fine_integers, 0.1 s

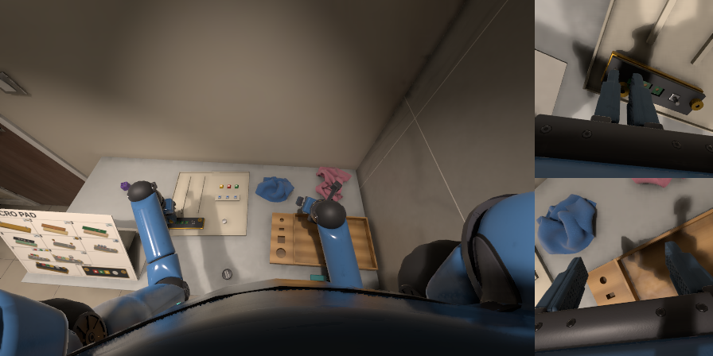R 384 -214 162, 49 -8 -87, -47 -86 -18, 94. L 452 338 58, 0 0 -100, 10 -100 0, 15. Base. Camera 99 -10 840, 53 -7 -84, -14 -99 0
38392,-21392,16193,-28752,7992,-7983,9400,45242,33751,5754,31355,1505,-61,1452,0,0,0

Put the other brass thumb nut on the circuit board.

38396,-21381,16193,-28754,7993,-7984,9400,46099,34747,5626,31351,1499,-76,26,-6,12,-1
